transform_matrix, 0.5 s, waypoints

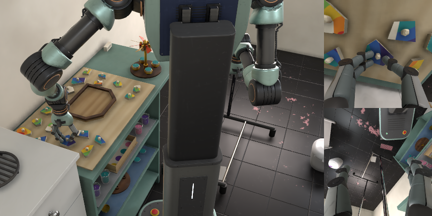R 258 -242 969, 0 0 -100, 0 100 0, 126, tips 0 -75 146, 12 74 147, -12 74 147. L 141 497 839, 0 0 -100, -26 -97 0, 19, tips 0 18 145, 12 -17 147, -12 -17 147. Base. Camera -1055 220 1955, 77 -9 -63, -10 -99 1
right matrix: -1.000 0.000 -0.001 0.258 0.000 1.000 -0.001 -0.242 0.001 -0.001 -1.000 0.969; gripper: 0.126; thumb: 0.000 -0.075 0.146; index: 0.012 0.074 0.147; middle: -0.012 0.074 0.147
left matrix: 0.965 -0.262 0.005 0.141 -0.262 -0.965 -0.001 0.497 0.005 0.000 -1.000 0.839; gripper: 0.019; thumb: 0.000 0.018 0.145; index: 0.012 -0.017 0.147; middle: -0.012 -0.017 0.147
base: 0.000 0.000 0.000

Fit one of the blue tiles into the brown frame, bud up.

right matrix: -1.000 0.000 -0.001 0.258 0.000 1.000 0.000 -0.242 0.001 0.000 -1.000 0.969
left matrix: 0.965 -0.263 0.005 0.140 -0.263 -0.965 0.000 0.498 0.005 -0.001 -1.000 0.838; gripper: 0.005; thumb: 0.000 0.011 0.145; index: 0.012 -0.010 0.147; middle: -0.012 -0.010 0.147
